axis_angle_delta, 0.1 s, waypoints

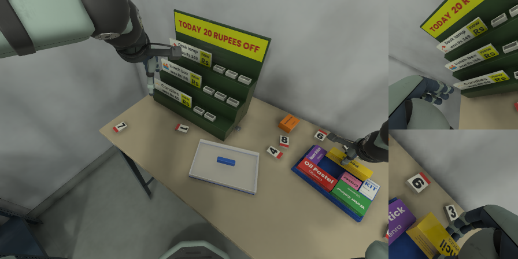R 388 -499 63, -4 -2 -100, 62 -79 0, 25, tips 12 19 105, 20 57 105, 6 57 105, -9 35 48. L 526 88 279, 0 0 -100, -100 0 0, 81, tips 13 10 103, 18 -89 104, 3 -89 105, -11 -90 102. Base. Camera 130 -4 567, 62 -2 -79, -4 -100 0

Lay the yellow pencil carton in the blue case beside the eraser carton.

right position: -0.1 0.0 -1.1; rotation: 0.88 -0.47 -0.04 0.1; gripper: 1.1; thumb: 0.0 0.8 -0.2; index: 0.0 -0.3 -0.1; middle: 0.0 -0.3 -0.2
left position: -0.1 0.0 0.0; rotation: -0.43 -0.85 -0.31 0.1
base: 0.0 -0.1 0.0
